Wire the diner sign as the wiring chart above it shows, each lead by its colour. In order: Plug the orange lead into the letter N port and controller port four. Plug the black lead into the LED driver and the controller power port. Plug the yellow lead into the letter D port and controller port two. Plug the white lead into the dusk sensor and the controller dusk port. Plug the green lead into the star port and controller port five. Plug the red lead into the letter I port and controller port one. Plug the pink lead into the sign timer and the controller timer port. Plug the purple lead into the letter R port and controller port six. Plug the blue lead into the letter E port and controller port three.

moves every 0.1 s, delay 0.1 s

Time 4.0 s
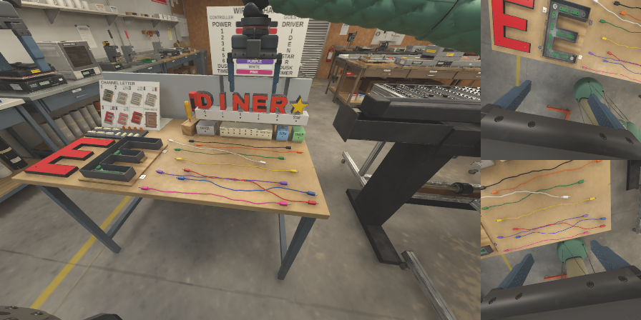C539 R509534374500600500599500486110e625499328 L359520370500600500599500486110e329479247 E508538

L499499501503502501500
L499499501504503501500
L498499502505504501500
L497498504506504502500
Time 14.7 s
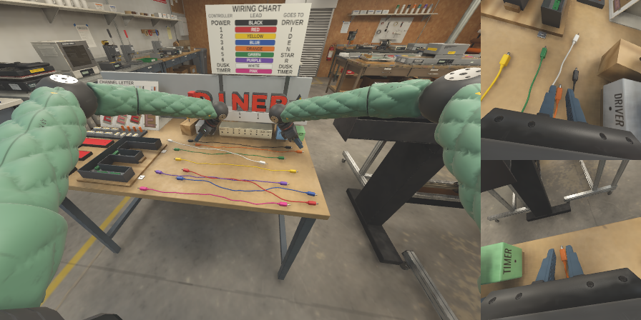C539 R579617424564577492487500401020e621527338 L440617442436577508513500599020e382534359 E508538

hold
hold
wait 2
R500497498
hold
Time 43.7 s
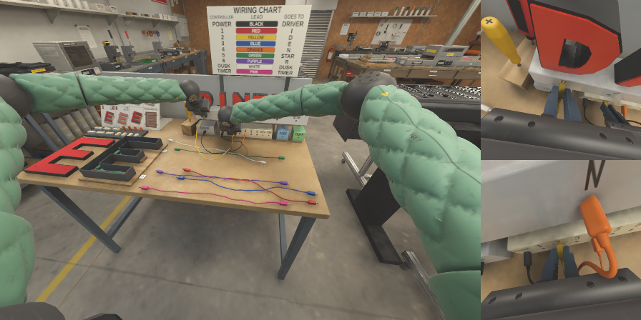C539 R490617459509577563599499486012e582531354 L450592465508578562599500486012e357528342 E508538

R501499498501500500509 L500499499501500500509
L501499499501500500500
L502497498
R501494497 L501495496
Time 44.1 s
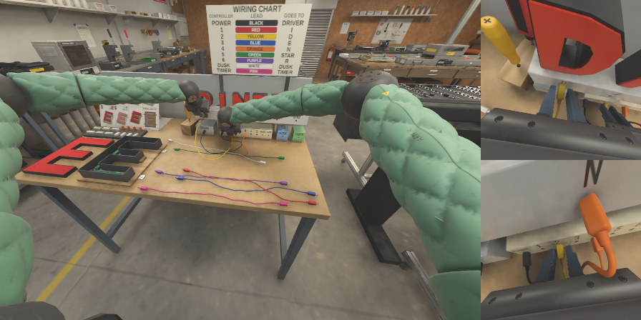C539 R490618458510577564599499486021e582531352 L450593464509577563599500486021e356527340 E508538

R500488491 L500491493
R499481485 L500489491
R498471476e503484496 L499484487
R498463468500501500500 L497481482
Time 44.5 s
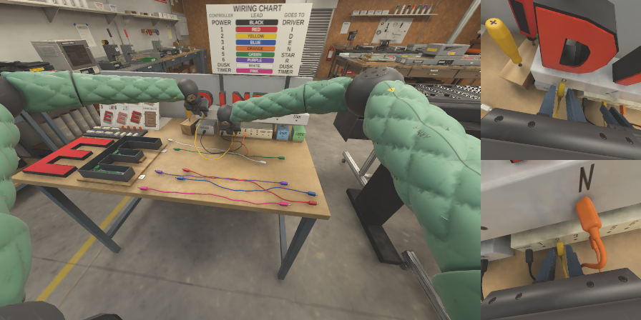C539 R490612454510576564599500486021e585525350 L450589461509577564599500486021e354526338 E508538

R502457461500507500500 L489481474500495500500
R509459458499514500500 L481485468500489500500
R515470463499520500500 L474493467500485500500
R521483471500525500500 L470501470500482500500
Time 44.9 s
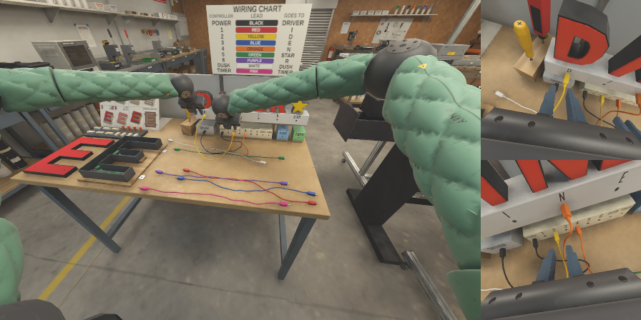C539 R491596438518576562596500473021e588512347 L444583450502576565600500496021e346525331 E508538

R524493476500528500500 L469508477499480501500e492504493
R523498478499528500500 L472509486499481501500e499501499
R524501479499527500500 L473509493500480500500
R524502478500528500500 L473509496500480500500
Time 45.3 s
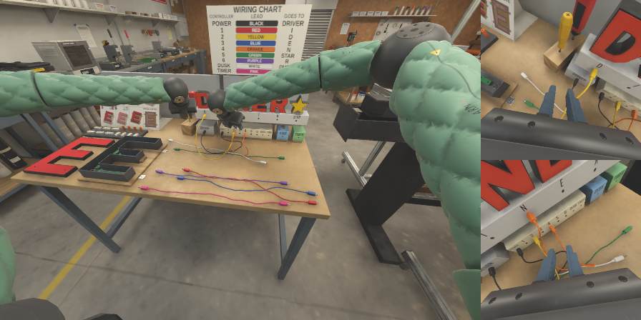C539 R501593428540577551579500438021e587509346 L431586442484577562597500524021e343525327 E508538

R523503478500528500500 L474509499500480501500
R522504479500527500500e490508505 L475509502500480501500
R522505479499527499500e492510505 L475511505500480500500
R521506480499527500500 L476511506500481500500
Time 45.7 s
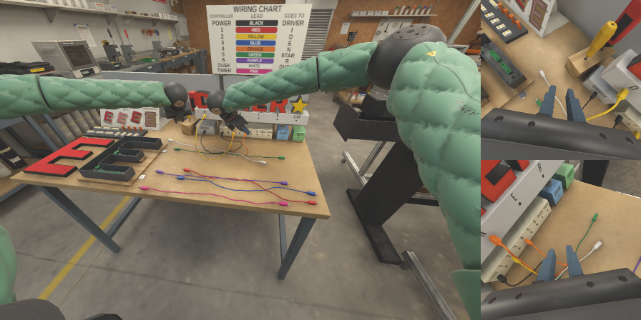C539 R510595420556577532549501413021e586510347 L419591443467577555586500552021e345527330 E508538

R521507479500528500500e495512505 L476512507500481500500
R521508479500527500500e491501502 L477512507500480501500
R520510479500527500500e493504503 L477515507500480501500
R520513479500527500500e500514505 L477517507500480500500
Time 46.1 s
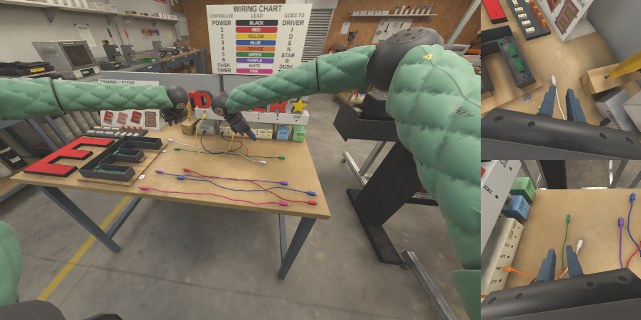C539 R519599411564577507511500401021e586510346 L409597446452577543567500574021e348529334 E508538

R519519481499526500500e500518506 L479521509500482500500
R516524483499523500500e494511505 L482526510500484500500
R511527487500517500500e492513506 L487528508500487500500
R508528491501513500500e493520508 L491528507500491500500
